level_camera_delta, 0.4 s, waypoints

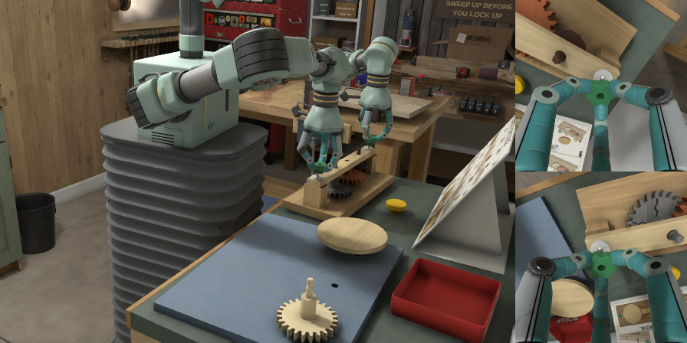R 170 425 1187, 0 100 0, 97 0 22, 22, tips 0 -18 145, 17 10 146, -16 10 146. L 346 425 1442, 0 100 0, -42 0 91, 22, tips 0 18 146, 17 -10 146, -17 -10 145. Base. Camera 565, 1 35 94, 100 -4 0

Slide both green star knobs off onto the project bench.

R553512474500579500485t500528482i467478473m534479472 L560526460500587500485t500471481i464520471m533520474 B500500500
